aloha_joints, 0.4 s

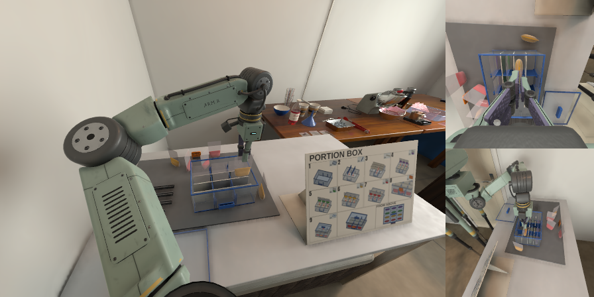R joints -24 113 72 104 -117 -101 13, 594 -240 203, 1 2 -100, -99 16 0, 1. Torso joints 618. Base. Camera 238 -29 543, 75 -27 -60, -34 -94 0
[-0.424, 1.972, 1.256, 1.819, -2.038, -1.771, 0.232, 0.01, 0.618, 0.000, 0.000, 0.000]

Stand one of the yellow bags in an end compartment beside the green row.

[-0.436, 1.893, 1.368, 1.928, -1.938, -1.661, 0.198, 0.01, 0.618, 0.000, 0.000, 0.000]
